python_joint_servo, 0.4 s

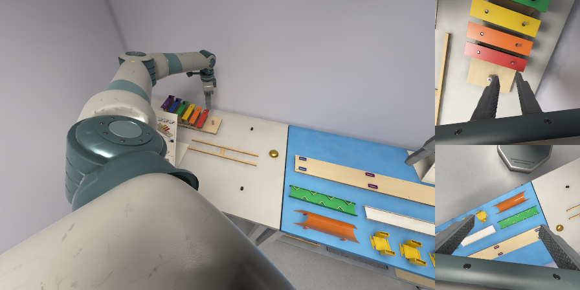R joints 112 31 -89 112 -68 95 -99, 511 -107 1268, 0 0 -100, 0 100 0, 128. L joints 57 68 -70 63 84 -75 -37, 553 700 901, -1 0 -100, 51 86 0, 32. Torso joints 831. Base. Head 51 52. Camera 103 61 1549, 38 47 -80, 78 -63 0
right.servo_j([1.948, 0.549, -1.547, 1.947, -1.191, 1.653, -1.723])
right.gripper.move(0.128)
left.servo_j([0.994, 1.194, -1.224, 1.099, 1.469, -1.309, -0.652])
left.gripper.move(0.032)
torso.move(0.831)
base.move(0.000, 0.000, 0.000)
head.move(0.889, 0.916)

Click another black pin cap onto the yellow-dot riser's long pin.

right.servo_j([1.948, 0.549, -1.547, 1.948, -1.191, 1.653, -1.722])
left.servo_j([1.050, 0.997, -1.276, 1.110, 1.384, -1.314, -0.354])
